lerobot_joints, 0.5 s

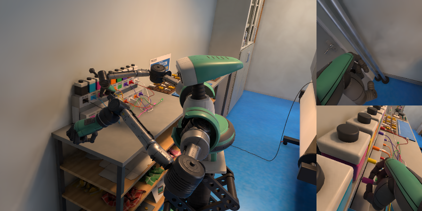R joints -65 147 70 68 67 -104 148, 644 -340 141, 35 -15 -92, -36 -93 1, 1, tips 17 36 105, 19 58 107, 7 45 62, -10 44 55, -22 42 51. L joints 122 89 -91 129 66 -76 68, 486 337 224, 25 -12 -96, -89 -41 -18, 13, tips 17 -27 106, 17 -67 108, 6 -43 74, -10 -40 66, -22 -39 60. Torso joints 212. Base. Camera 108 1122 756, 11 -92 -39, -98 -16 9
{"right_j1.pos": -65.3, "right_j2.pos": 146.6, "right_j3.pos": 70.4, "right_j4.pos": 68.2, "right_j5.pos": 67.3, "right_j6.pos": -103.8, "right_j7.pos": 147.6, "right_grip.pos": 1, "right_thumb_x.pos": 16.7, "right_thumb_y.pos": 36.0, "right_thumb_z.pos": 104.7, "right_index_x.pos": 18.6, "right_index_y.pos": 58.2, "right_index_z.pos": 106.9, "right_middle_x.pos": 6.6, "right_middle_y.pos": 45.1, "right_middle_z.pos": 62.4, "right_ring_x.pos": -10.2, "right_ring_y.pos": 43.6, "right_ring_z.pos": 55.3, "right_little_x.pos": -22.2, "right_little_y.pos": 42.4, "right_little_z.pos": 50.5, "left_j1.pos": 122.4, "left_j2.pos": 89.5, "left_j3.pos": -91.5, "left_j4.pos": 128.5, "left_j5.pos": 65.7, "left_j6.pos": -76.0, "left_j7.pos": 68.0, "left_grip.pos": 13, "left_thumb_x.pos": 17.2, "left_thumb_y.pos": -27.5, "left_thumb_z.pos": 106.3, "left_index_x.pos": 17.3, "left_index_y.pos": -66.8, "left_index_z.pos": 107.5, "left_middle_x.pos": 6.4, "left_middle_y.pos": -43.3, "left_middle_z.pos": 73.8, "left_ring_x.pos": -9.7, "left_ring_y.pos": -40.1, "left_ring_z.pos": 65.9, "left_little_x.pos": -21.5, "left_little_y.pos": -39.1, "left_little_z.pos": 59.7, "t1.pos": 211.6, "forward.pos": 0.0, "left.pos": 0.0, "turn_left.pos": 0.0}

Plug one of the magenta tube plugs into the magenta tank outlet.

{"right_j1.pos": -66.0, "right_j2.pos": 147.5, "right_j3.pos": 70.9, "right_j4.pos": 66.4, "right_j5.pos": 66.6, "right_j6.pos": -103.3, "right_j7.pos": 146.7, "right_grip.pos": 0, "right_thumb_x.pos": 21.6, "right_thumb_y.pos": 61.2, "right_thumb_z.pos": 87.7, "right_index_x.pos": 24.5, "right_index_y.pos": 34.1, "right_index_z.pos": 88.8, "right_middle_x.pos": 6.6, "right_middle_y.pos": 45.1, "right_middle_z.pos": 62.6, "right_ring_x.pos": -10.3, "right_ring_y.pos": 43.7, "right_ring_z.pos": 55.1, "right_little_x.pos": -21.7, "right_little_y.pos": 42.4, "right_little_z.pos": 50.7, "left_j1.pos": 122.4, "left_j2.pos": 89.1, "left_j3.pos": -91.5, "left_j4.pos": 128.1, "left_j5.pos": 65.8, "left_j6.pos": -76.0, "left_j7.pos": 68.0, "left_grip.pos": 13, "left_thumb_x.pos": 16.6, "left_thumb_y.pos": -27.1, "left_thumb_z.pos": 106.6, "left_index_x.pos": 17.0, "left_index_y.pos": -67.1, "left_index_z.pos": 107.7, "left_middle_x.pos": 6.4, "left_middle_y.pos": -43.4, "left_middle_z.pos": 74.0, "left_ring_x.pos": -9.8, "left_ring_y.pos": -40.1, "left_ring_z.pos": 65.7, "left_little_x.pos": -21.4, "left_little_y.pos": -39.1, "left_little_z.pos": 59.8, "t1.pos": 210.3, "forward.pos": 0.1, "left.pos": 0.0, "turn_left.pos": 0.0}
